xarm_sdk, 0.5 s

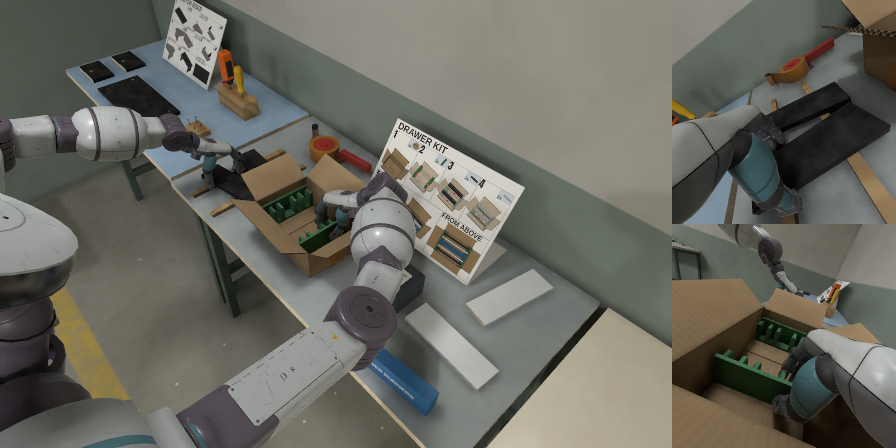R 798 242 47, -25 14 -96, 4 99 13, 28, tips 21 34 153, 30 82 154, 6 82 154. L 709 668 33, 2 -2 -100, -99 -12 -2, 89, tips 22 -4 153, 30 -113 155, 6 -112 154. Base. Camera 204 -479 1009, 46 53 -71, 75 -66 0
right.set_servo_cartesian([798.5, 242.0, 47.3, 172.3, -15.0, 179.6])
right.set_gripper_position(197)
right.move_thumb(21.1, 34.3, 152.8)
right.move_index(30.0, 82.3, 154.1)
right.move_middle(5.7, 82.4, 154.1)
left.set_servo_cartesian([708.7, 667.5, 33.3, -178.8, -1.4, -83.0])
left.set_gripper_position(632)
left.move_thumb(21.6, -3.7, 153.0)
left.move_index(29.6, -112.6, 154.6)
left.move_middle(6.3, -112.5, 154.4)
base.move(0.0, 0.0, 0.0)

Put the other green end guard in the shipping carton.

right.set_servo_cartesian([799.2, 242.3, 46.3, 172.4, -14.9, 179.5])
right.set_gripper_position(216)
right.move_thumb(21.3, 32.7, 152.9)
right.move_index(29.9, 83.7, 154.1)
right.move_middle(5.8, 83.7, 154.0)
left.set_servo_cartesian([708.0, 666.7, 29.4, -179.6, -1.5, -83.1])
left.move_thumb(21.2, -3.0, 153.5)
left.move_index(29.7, -112.9, 154.6)
left.move_middle(5.3, -111.6, 154.3)
base.move(0.0, 0.1, 0.0)
